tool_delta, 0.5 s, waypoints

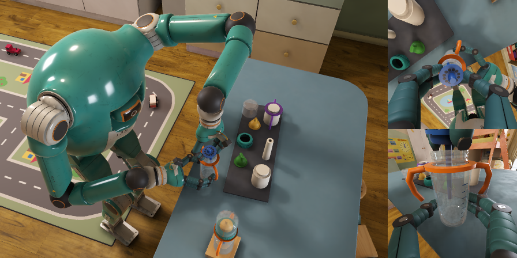R 47 1054 690, 93 22 29, 30 -1 -95, 53, tips 0 -35 146, 12 35 147, -12 34 147. L 51 956 691, 1 100 0, -79 1 -61, 37, tips 0 28 145, 12 -25 146, -12 -26 146. Base. Camera 1893, 0 77 63, 100 0 0

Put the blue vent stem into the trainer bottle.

R500500500500500500485t500511498i500490498m500491499 L500500504500500500513t500506500i500491501m500492501 B500500500
